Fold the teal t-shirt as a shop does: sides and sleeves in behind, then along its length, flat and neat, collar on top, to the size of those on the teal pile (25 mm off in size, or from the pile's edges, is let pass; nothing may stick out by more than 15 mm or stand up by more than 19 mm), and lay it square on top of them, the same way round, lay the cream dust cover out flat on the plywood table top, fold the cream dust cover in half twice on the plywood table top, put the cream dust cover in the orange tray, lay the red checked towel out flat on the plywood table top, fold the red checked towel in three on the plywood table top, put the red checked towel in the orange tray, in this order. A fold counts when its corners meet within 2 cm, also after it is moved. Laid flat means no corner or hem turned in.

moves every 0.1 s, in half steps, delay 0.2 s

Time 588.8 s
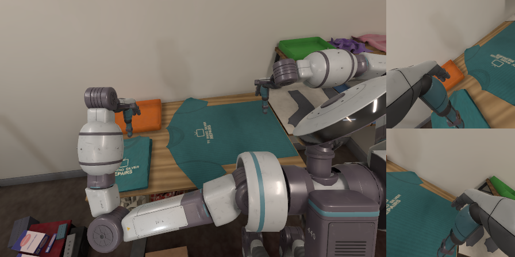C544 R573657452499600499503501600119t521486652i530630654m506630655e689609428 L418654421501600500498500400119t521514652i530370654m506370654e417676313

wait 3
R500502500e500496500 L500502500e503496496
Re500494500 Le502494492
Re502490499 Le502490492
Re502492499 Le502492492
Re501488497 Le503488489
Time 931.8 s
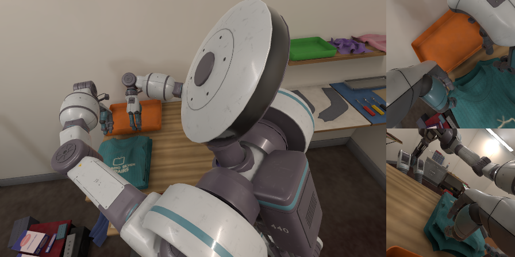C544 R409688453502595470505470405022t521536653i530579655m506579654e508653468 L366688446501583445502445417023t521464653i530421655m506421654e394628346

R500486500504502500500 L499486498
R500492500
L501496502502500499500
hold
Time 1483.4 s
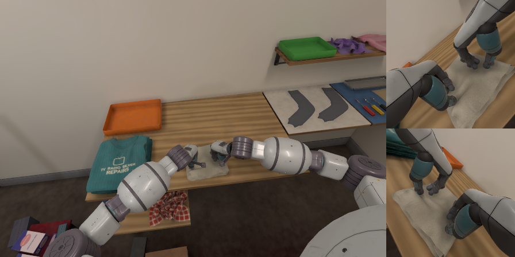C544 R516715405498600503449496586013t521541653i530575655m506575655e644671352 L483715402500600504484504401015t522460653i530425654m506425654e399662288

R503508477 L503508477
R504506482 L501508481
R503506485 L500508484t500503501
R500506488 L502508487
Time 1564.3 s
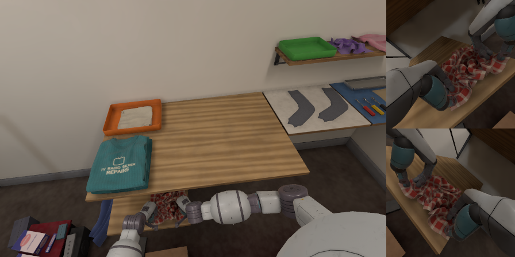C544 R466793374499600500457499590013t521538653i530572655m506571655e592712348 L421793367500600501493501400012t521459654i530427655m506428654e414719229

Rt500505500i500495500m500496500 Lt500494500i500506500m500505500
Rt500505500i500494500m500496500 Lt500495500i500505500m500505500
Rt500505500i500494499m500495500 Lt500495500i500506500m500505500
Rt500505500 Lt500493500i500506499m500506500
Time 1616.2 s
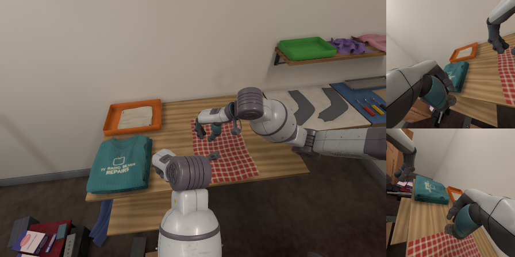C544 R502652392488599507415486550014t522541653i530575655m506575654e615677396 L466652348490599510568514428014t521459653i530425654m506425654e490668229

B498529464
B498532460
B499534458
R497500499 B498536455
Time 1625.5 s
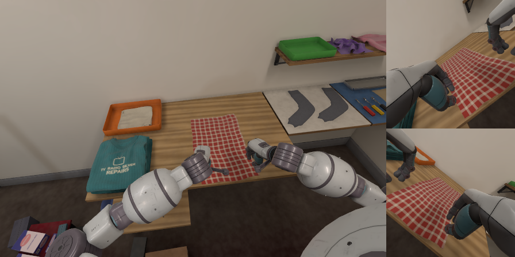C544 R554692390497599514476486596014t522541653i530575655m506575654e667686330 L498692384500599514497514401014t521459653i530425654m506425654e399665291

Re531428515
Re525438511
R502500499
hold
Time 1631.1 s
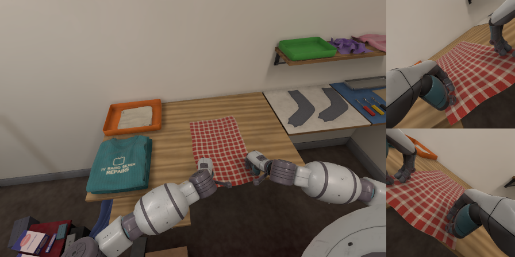C544 R555715390495598517476483595011t521543653i530575655m506575654e676681325 L500715385500598518503518402012t522457653i530425654m506425654e402677288

R501508486t500488502 L498508485
R501508486 L498508488t498510502
R501508490t500488502 L497508490
R501510493 L498508492
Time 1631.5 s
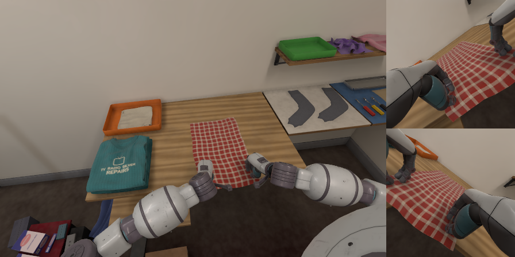C544 R555715388495599516476483595013t521541653i530575655m506575654e677681324 L500715382500598518502518402013t521458653i530425654m506425654e401677286

Lt499510502
R501510497
Lt499510502
Lt499510502
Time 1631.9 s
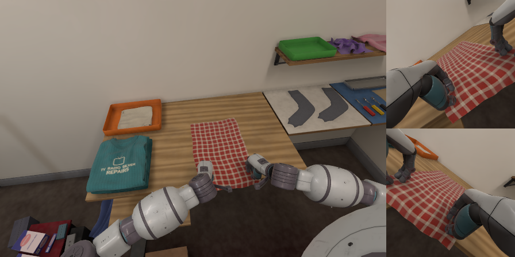C544 R555715387495599516476483596014t521541653i530575655m506575654e677681324 L500714381499598518503518402013t521458653i530425654m506425654e401677286

Lt499510502
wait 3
Rt500491502
hold
hold
Rt500492502
hold
R502510499
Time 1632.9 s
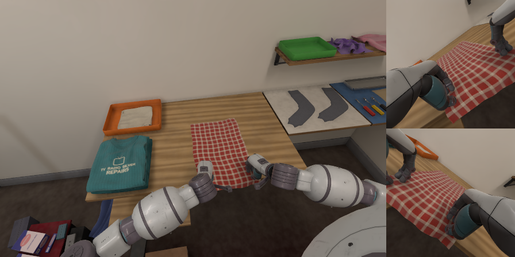C544 R555714386495599516476483596014t521540653i530575655m506575654e677681324 L500714381499598518503518402014t521460653i530425654m506425654e401677286

Rt501492502
R500506500 L499506498
R500500500 L499500498t499509501
R500494500t500492502 L499494498
R502488499t500494501 L499488498
R502486499t500501499 L499486498t500498500
Rt500506498 L502490499t501493499
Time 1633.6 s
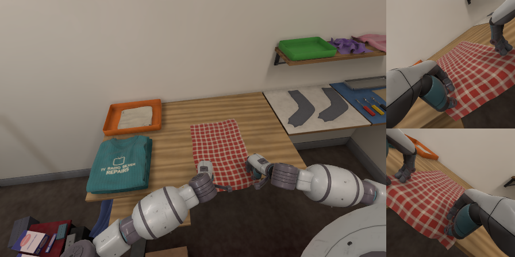C544 R555714386495599516476483596021t522534655i530575655m506575654e677681324 L500714381499598517502517402022t520467654i530425654m506425654e401677286

Rt500507498 Lt501492499
hold
hold
hold
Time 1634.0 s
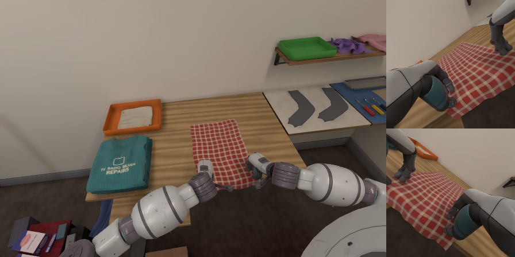C544 R555712386495599516476483596016t522539653i530575655m506575654e677681324 L500712380499598518502518402016t521461654i530425654m506425654e401677286

hold
hold
hold
R500498500t499500500i500501500m500501500 Li500499500
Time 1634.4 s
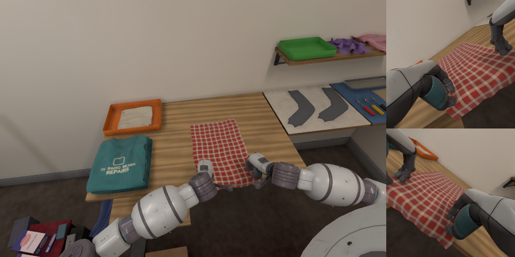C544 R555712386495599516476483596014t522540653i530575655m506575654e677681324 L500712381499598518502518402015t521460654i530425654m506425654e401677286

R502488499503500501500t499496500i500505500m500505500 L497490499502500499500t500503500i500496500m500496500
R504480495505500502500t500493500i500508500m500508500 L497480495504500500500t500507500i500492500m500492500
R506478490510500501500t500490500i500510500m500510500 L497476490509500500500t500510500i500490500m500490500
R507482484515500503500t500489500i500511500m500511500 L497484486513502499500t500511499i500489500m500489500
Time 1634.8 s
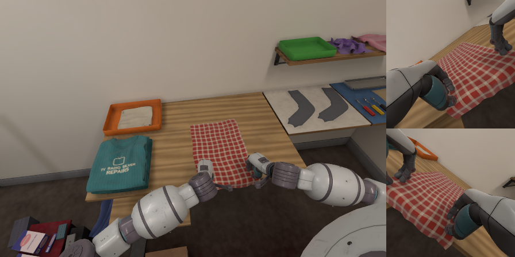C544 R555711386495598517476482595019t521538653i530578655m506578654e677680324 L500711381500598518503518402018t521461654i530423654m506423654e400676286

R508490477524500505500t500488500i500511500m500511500 L497492479521502500500t500512499i500489500m500489500
R509498472527500508500t500488500i500511500m500511500e530510463 L498500471528500500500t500512500i500489500m500489500e482512455
R509504463529498507500t500488500i500511500m500511500 L501504465532500500500t500512500i500489500m500489500e483518450
R510504460530498508500t500489500i500511500m500511500 L501506461532500500500t500511500i500489500m500489500e486522446
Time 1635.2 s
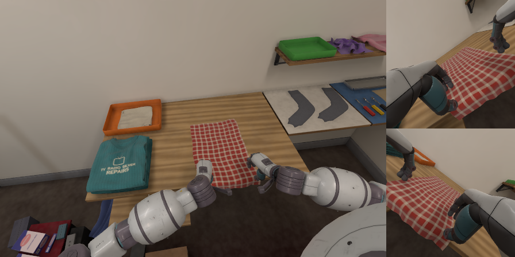C544 R557707383493595530476470592046t521525653i530592655m506592654e682681319 L499707378500596530502530404045t521475653i530409654m506409654e397677279

R508506457530500508500 L502504458532500500500t500508500i500492500m500492500e488524445
R508506457530500508500 L502506458532500500500
R509506458532500507500 L502506458532500500500
R510506460532500507500 L503508460531500501500
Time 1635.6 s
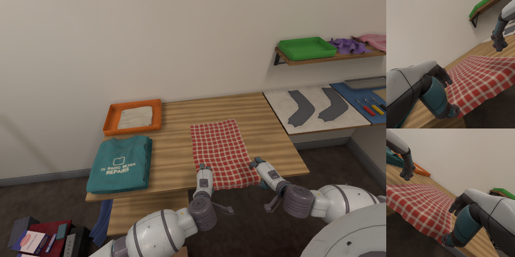C544 R559708376487586549479450584070t521513653i530604655m506604654e687685309 L499708371499586550502550414070t521487653i530397654m506397654e395681268

R507506464530500508500 L502508462531500501500
R506508467530500508500e512520456 L502508467532500500500e500524454
R506510474530500508500e510520460 L500510472532500500500e504522459
R504512479532500507500e506520462 L501512477532500500500e504524463
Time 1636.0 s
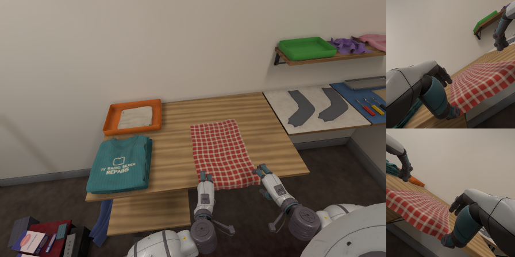C544 R560708369483573566482432571071t521512653i530604655m506604654e691690299 L499708364499574568501568426072t521488653i530396654m506396654e394687258

R504516482532500507500 L501516481532500500500e508528466
R504518482530500508500 L501520481532498500500e511530471
R505522484530500508500 L499524482532498500500
R505526484532500507500 L500526484532500500500
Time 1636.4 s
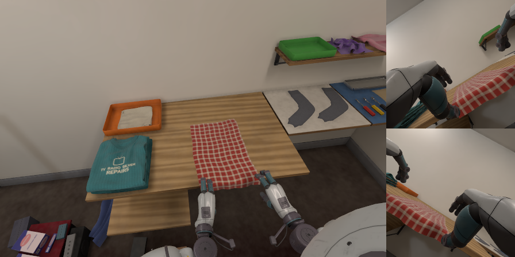C544 R561709365479556580486417554071t521512653i530604655m506604654e692694292 L500709360499557582501582443072t521488653i530396654m506396654e395692251

R503532485530500508500 L501530486531500501500
R504532486530500508500 L499532487531500501500
R504532491530500508500 L499534489531500501500
R502536492529500507500e479528496 L500536491531500501500
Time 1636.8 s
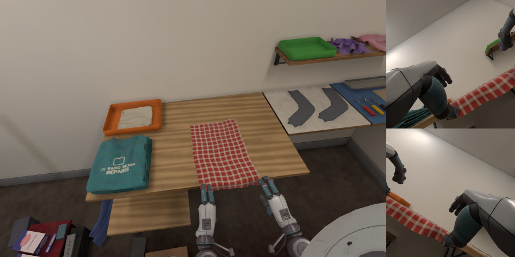C544 R562714362477537590491407536071t521512653i530604655m506604654e691700286 L500714356498537593501593463072t521488653i530396654m506396654e398698247

R501534493527500508500 L502534492528500500500
R500530496525500507500 L500530496525500500500e521526509
R501522497518500504500 L501522497521500500500e518520511
R502516499513500502500 L499516498514500501500
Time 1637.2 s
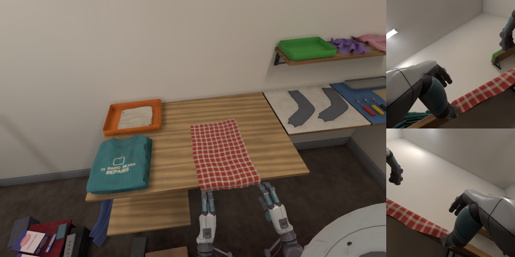C544 R562719361475516595496401516071t521512653i530604655m506604654e686705285 L500719355498517599500599483072t521488653i530396654m506396654e403704246

R500508500
hold
hold
hold
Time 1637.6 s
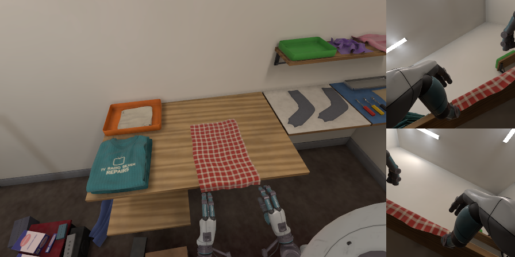C544 R562722360475508596497400508071t521512653i530604655m506604654e685707286 L499722354498508600500600492072t521488653i530396654m506396654e404705247

R500502504 L500502504
R500502512 L500504512
R498504522 L499506519500498500500
R499506526 L499506526
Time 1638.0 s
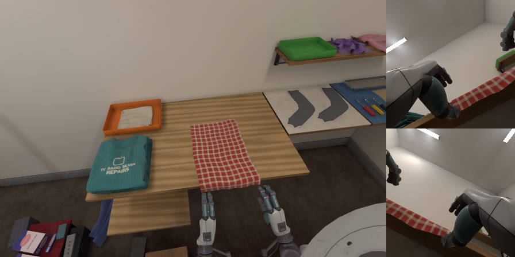C544 R562722361475509596497400508071t521512653i530604655m506604654e685707286 L500722355498509600500600491072t521488653i530396654m506396654e404706248

R497506531500502500500 L497508531
R496504534 L496506534499500498500
R496502537 L496506537
R496502537 L496502537
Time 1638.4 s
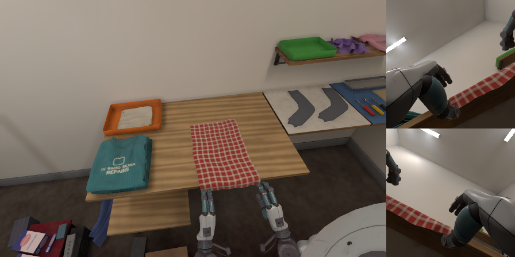C544 R562723367476509597498400508071t521512653i530604655m506604654e683708288 L499723361498509600500600491072t521488653i530396654m506396654e406707250

R496500537e491498521 L496500537e507500524
R497502536 L496500537e507500524
R496500534 L496500537e508500523
R496500534 L497502536e508502518
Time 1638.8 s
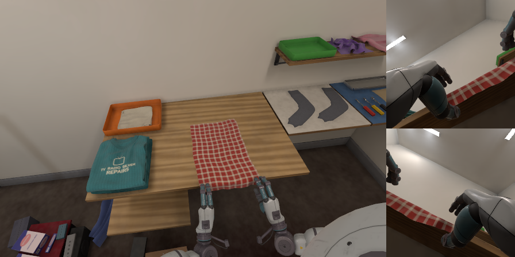C544 R561723375476508597498400508071t521512653i530604655m506604654e681708292 L498724369498509600501600491072t521488653i530396654m506396654e407708255

R497500531 L498500533e508502518
R497500527 L498500529e506502515
R498500522 L497500523e504500511
R499500514 L497500515
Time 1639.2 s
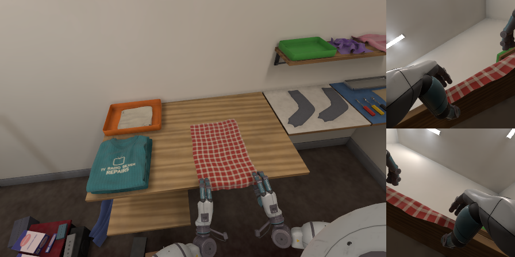C544 R560723381476509597498400508071t521512653i530604655m506604654e679708294 L498724376498509600500600491072t521488653i530396654m506396654e409708258

R499500507
hold
L500500500
hold
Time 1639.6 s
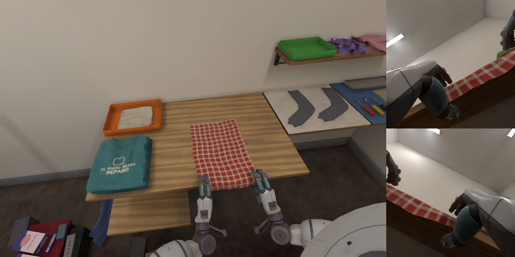C544 R560723384476509597498400508071t521512653i530604655m506604654e678708295 L497724378498509600501600491072t521488653i530396654m506396654e409708259

hold
R500498500 L500498500
R499494498 L500494500
R499490498 L499492498
R499488498 L499490498
R500490496 L500490496
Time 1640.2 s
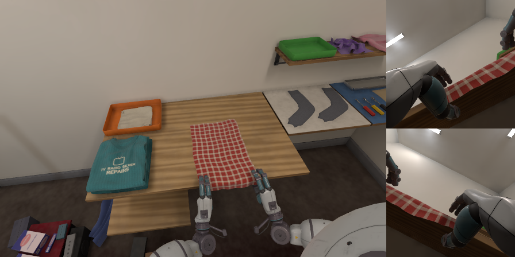C544 R560722383476509597498400508071t521512653i530604655m506604654e679708295 L497723378498509600501600491072t521488653i530396654m506396654e409708259

R499490494499498503500 L502490495501500502500
R501492490 L501492490
R502494487500500500500 L502494487
R503496485 L500494484
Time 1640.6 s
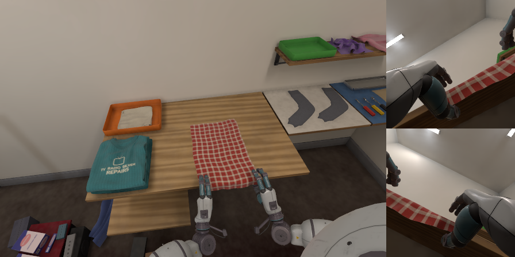C544 R560720382475509596499400509071t521512653i530604655m506604654e680707295 L497721377498509600500600491072t521488653i530396654m506396654e408707258

R503496485 L502494483
R501494486 L503494485
R501494486 L502494487
R502492487 L500492488
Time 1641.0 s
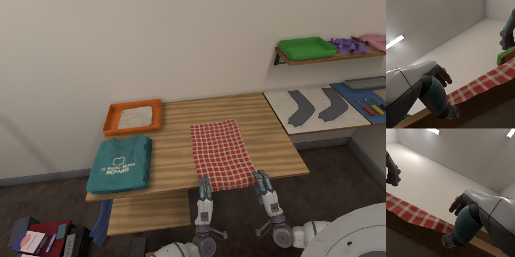C544 R560719379475509597498400509071t521512653i530604655m506604654e681707293 L498720373498509600500600491072t521488653i530396654m506396654e407707257

R503490489 L500490488
R501488490 L500488488
R500490491 L501486490
R500490491 L501486490
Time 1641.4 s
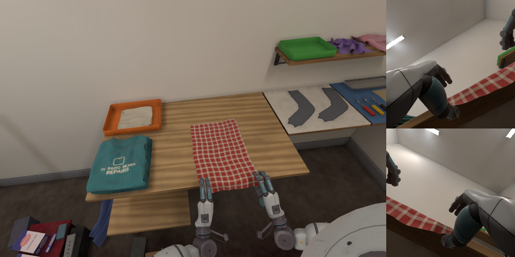C544 R561717377475509597498400509071t521512653i530604655m506604654e682706292 L498718371498509600500600491072t521488653i530396654m506396654e406706255

R501490493 L501486493
R501488493 L500488496
R500490496 L500490496
R501492497 L503492496e498496505
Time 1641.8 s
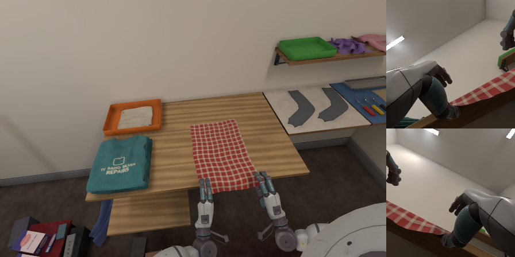C544 R561715375475509597498400509071t521512653i530604655m506604654e683706292 L498715369497509600500600491072t521488653i530396654m506396654e405705254

R501494497 L501494497
L500496500
hold
L500500500
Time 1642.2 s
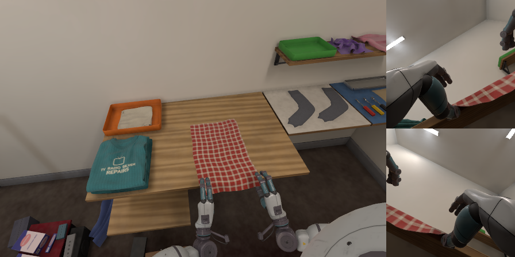C544 R561714374475509597498400509071t521512653i530604655m506604654e683706291 L498714369498509600500600491072t521488653i530396654m506396654e405704255

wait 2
R500502500t500504500i500498500m500498500 L500502500t500496500i500502500m500502500
R500504500t500507500i500495500m500495500 Lt500492500i500506500m500505500
R500504500 L500504500t500493500
R500504500t500505500i500495500m500495500 L500504500t500495500i500505500m500505500
R500504500t500503500i500495500m500495500e499496507 L500504500t500497500i500505500m500505500
R500504500t500503500i500495500m500495500 L500502500t500497500i500505500m500505500
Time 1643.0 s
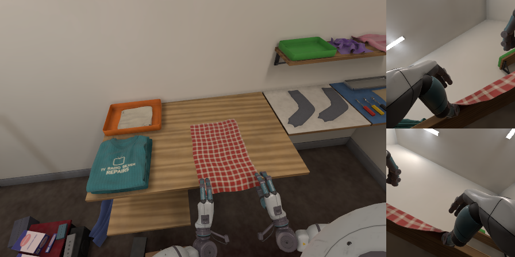C544 R561714374475509597498400509061t521518653i530600655m506600654e683706291 L498714369498509600500600491060t521481653i530401654m506400655e405704255

R500502500t500503500i500495500m500495500 L500504500t500497500i500505500m500505500
R500504500t500503500i500495500m500496500 Lt500497500i500504500m500505500
Rt500504500i500495500m500496500 L500504500t500496500i500504500m500505500
R500504500t500504500i500495500m500496500 Lt500496500i500504500m500505500
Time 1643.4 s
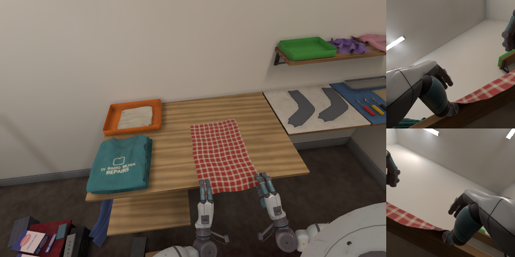C544 R561715374475509597498400509051t521522653i530594655m506594654e683705292 L498715369498509600500600491051t521478653i530407654m506406654e405705255

Rt500504500i500495500m500496500 L500504500t500496500i500504500m500505500
R500504500t500504500i500494500m500496500 L502504499t500496500i500504500m500505500
R500504500t500504500i500494500m500496500 L502504499t500496500i500504500m500505500
Rt500504500i500494500m500496500 L500504500t500496500i500504500m500505500
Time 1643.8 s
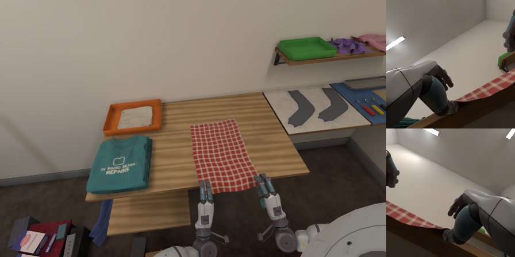C544 R561716374475509597498400509041t521526653i530587655m506589654e683706292 L498716369498509600500600491041t521474653i530412654m506413654e405705254

R499504498t500504500i500494500m500496500 Lt500496500i500504500m500505500
Rt500505500i500494500m500496500 L499504498t500496500i500504500m500505500
R500504500t500505500i500494500m500496500 Lt500496500i500504500m500505500
R500504500t500505500i500494500m500496500 L500504500t500495500i500504500m500505500
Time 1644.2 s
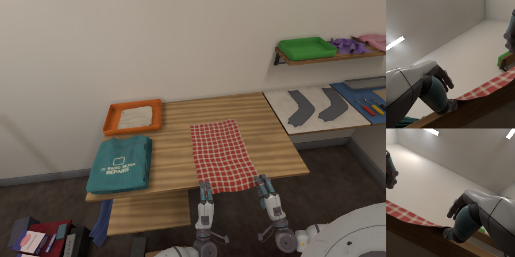C544 R561717374475509597498400509030t522531653i530580655m506584654e683706292 L498716369498509600500600491031t522469653i530417654m506419655e405705254

R500504500t500505500i500494500m500496500 L500504500t500495500i500504500m500505500
R500504500t500505500i500494500m500496501 L500504500t500495500i500504500m500505500
R500504500t500505500i500494500m500496501 L500504500t500495500i500504500m500505500
Rt499505500i500494500m500495500 L500504500t499495500i500504500m500505500
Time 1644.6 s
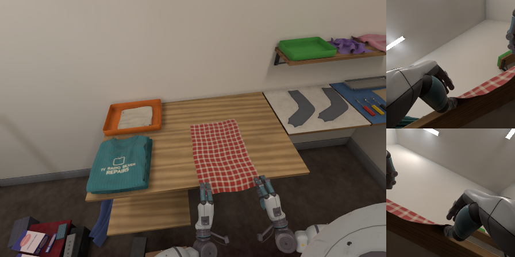C544 R561717374475509597498400509018t522537653i530572655m506579654e682706292 L498717369498509600500600491020t522464653i530422654m506425655e406705254

R500502500t499505500i500493500m500494500 Lt499495500i500504500m500505500
Rt500505499i500493499m500494499 Lt500495500i500504500m500505500
Rt500505500i500494499m500494500 Lt500495500i500504500m500505500
Rt500505500m500494500 Lt500495500i500505500m500505500
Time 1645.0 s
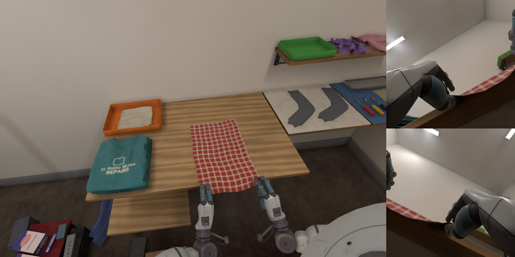C544 R561718374475509597498400509006t521543653i530565656m506573655e682706292 L498718368498509600500600491009t521458653i530427654m506431655e406706254

Rm500495500 Lt500495500i500505500m500505500
Rt500507500m500494500 Lt500495500i500505500m500505500
Rt500507499m500494500 Lt500494500i500505500
Rt500505499m500498500 Lt500493499i500506499
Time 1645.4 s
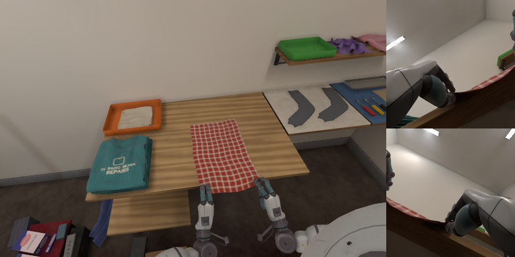C544 R561718374475509597498400509000t521545654i530564655m506566655e682706292 L498718368498509600500600491000t521453654i530432655m506437655e406706254

Rt502518494i499487495m500495497 Lt500498499i500507499
Rt504532487i498478490m501491494 Lt501482494i499511496m500507496
Rt506542480i498471486m501487493 Lt503468487i499520491m501511494
Lt505456480i498526487m501513492
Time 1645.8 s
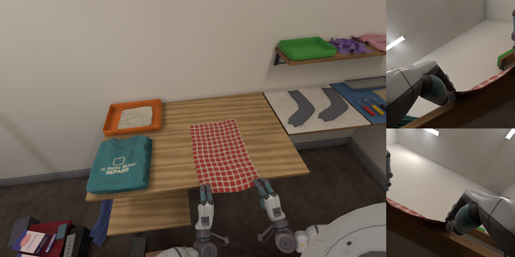C544 R561718374475509597498400509000t521547654i530564655m506562654e682706292 L498718368498509600500600491000t522454655i530435656m506438656e406706254

Rt506539481
Rm502491495 Li495526487
Lt503459480i496528486
hold
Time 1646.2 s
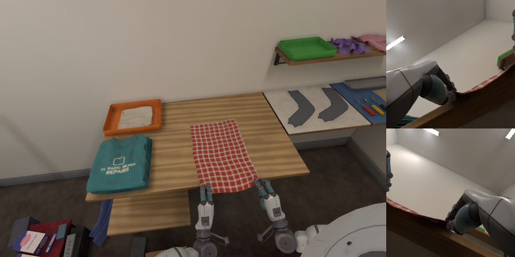C544 R561718374475509597498400509000t520550653i530564655m504559653e682706292 L498718368498509600500600491000t523450654i532433656m507443653e406706254

hold
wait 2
R500496500497500499500 L500496500497500499500
R500492500493500499500 L500492500493500499500
R500486500489500497500 L499484503488500500500
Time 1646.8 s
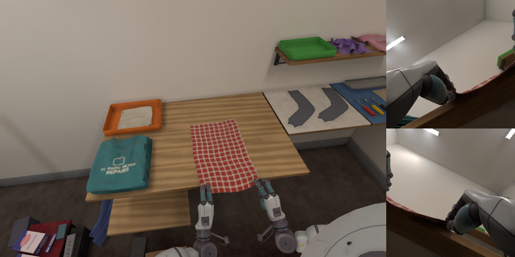C544 R561718374475509596498400509000t520550653i530564655m504559653e682706292 L498718369498509600500600491000t523450654i531433656m507442653e406705254

R501480502485500497500 L499480503484500500500
R500476504481500495500 L499476503481500499500
R498474505478500494500 L501474502478500498500
R498474505478500494500 L500472504477500499500e481474504
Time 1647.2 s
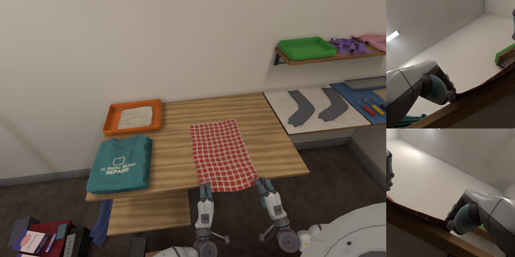C544 R561715375476520595496402519000t520550653i530564655m504559653e685703291 L498715369497520598500598480000t523450654i531433656m507442653e403702253

R498474505478500494500 L501474506477500499500e482472508
R499474507478500494500 L499474507477500499500
R499474510476500495500 L499474510477500499500
R500476512476500495500 L500476512475500500500
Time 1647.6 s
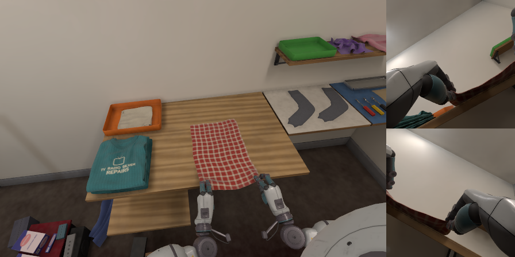C544 R560710376477535591491406534000t520550653i530564655m504559653e688699293 L498710370497535594501594465000t523450654i531433656m507442653e400697254

R499476514478500494500e508472523 L498476513477500499500
R497476515477500492500 L497476515477500499500
R497476515475500493500 L498478517477502499500
R498478517476500495500 L499478519477502499500
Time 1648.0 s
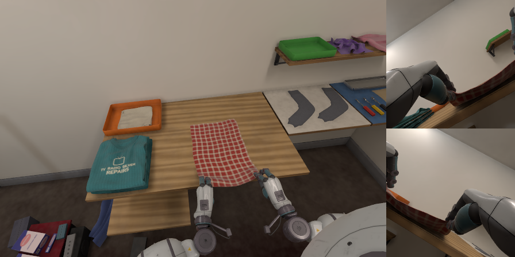C544 R560706378479550584488414549000t519550653i530564655m504559653e689694297 L497706373497550586502586450000t523450654i531433656m507442653e397693257

R499480519478500494500 L499478519477500499500
R498480522478500494500 L497480520475500500500e495470535
R497482523476500495500 L498480522475500500500e494468538
R498482524476500495500 L497482523477500499500e496468537
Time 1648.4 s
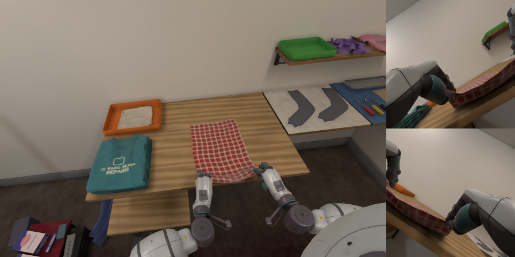C544 R560702382481564574484423562000t519550653i530564655m504559653e689689302 L497702376498564577502577436000t523450654i531433656m507442653e396688262

R497484523475500493500 L497484523477500499500
R498486524477500492500 L498484524477500499500
R498488524478500494500e488472536 L498486524477500499500
R497490527476500495500e489470538 L499488526475500500500
